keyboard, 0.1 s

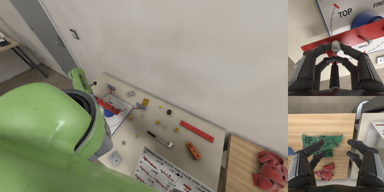R 514 624 -286, 0 100 0, -86 0 51, 60, tips 18 -38 146, 18 38 146, -18 38 146, -18 -38 146. L -445 723 536, 0 100 -1, 63 -1 -78, 15, tips 18 15 146, 18 -16 146, -18 -6 142, -18 6 142. Base. Camera 867, 0 79 61, 100 0 0

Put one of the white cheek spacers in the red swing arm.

L> f2 x15
